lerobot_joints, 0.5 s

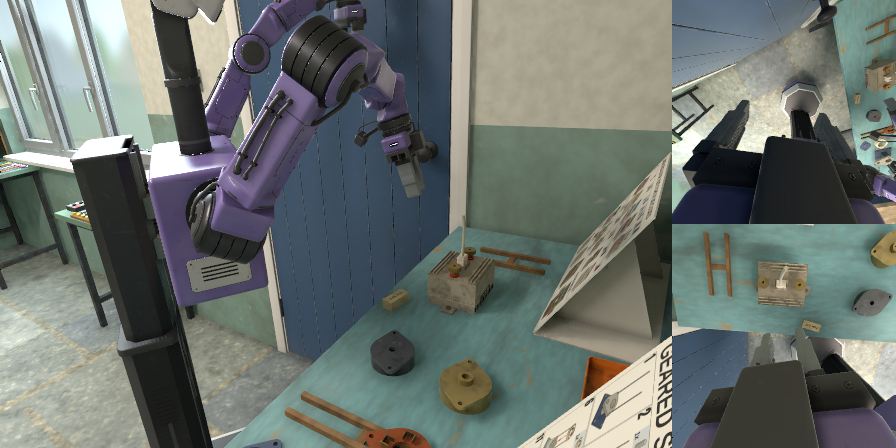R joints 151 22 49 106 -28 -90 127, 469 -119 244, 21 -19 -96, -65 -76 1, 32. L joints 153 6 1 35 67 -163 68, 508 299 503, 0 0 -100, 0 -100 0, 94. Torso joints 671. Base. Camera 25 -925 543, 29 88 -37, 94 -34 -8
{"right_j1.pos": 151.1, "right_j2.pos": 22.0, "right_j3.pos": 49.2, "right_j4.pos": 106.2, "right_j5.pos": -27.8, "right_j6.pos": -90.3, "right_j7.pos": 126.7, "right_grip.pos": 35, "left_j1.pos": 153.0, "left_j2.pos": 5.6, "left_j3.pos": 1.0, "left_j4.pos": 35.0, "left_j5.pos": 66.8, "left_j6.pos": -162.6, "left_j7.pos": 68.4, "left_grip.pos": 100, "t1.pos": 670.6, "forward.pos": 0.0, "left.pos": 0.0, "turn_left.pos": 0.0}

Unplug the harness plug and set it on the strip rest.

{"right_j1.pos": 147.8, "right_j2.pos": 5.6, "right_j3.pos": 38.6, "right_j4.pos": 105.9, "right_j5.pos": -42.3, "right_j6.pos": -81.6, "right_j7.pos": 145.8, "right_grip.pos": 35, "left_j1.pos": 153.4, "left_j2.pos": 5.5, "left_j3.pos": 0.9, "left_j4.pos": 35.7, "left_j5.pos": 65.9, "left_j6.pos": -161.5, "left_j7.pos": 67.4, "left_grip.pos": 100, "t1.pos": 671.4, "forward.pos": 0.1, "left.pos": 0.0, "turn_left.pos": 0.0}
